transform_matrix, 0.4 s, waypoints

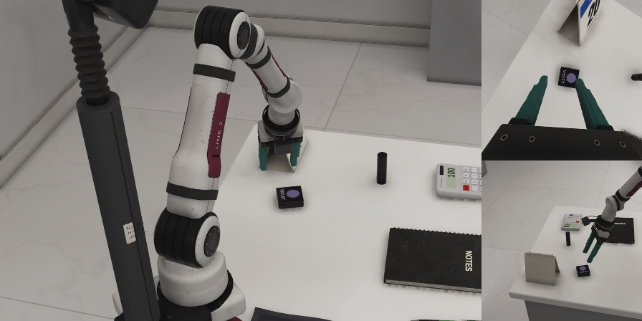R 308 -317 116, 40 -14 -90, -32 -95 0, 50. Camera -878 290 1053, 75 -33 -57, -45 -89 -8
matrix: 0.857 -0.321 0.404 0.308 -0.290 -0.947 -0.138 -0.317 0.427 0.001 -0.904 0.116; gripper: 0.050

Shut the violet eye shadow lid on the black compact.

matrix: 0.856 -0.322 0.405 0.307 -0.291 -0.947 -0.136 -0.316 0.427 -0.001 -0.904 0.119
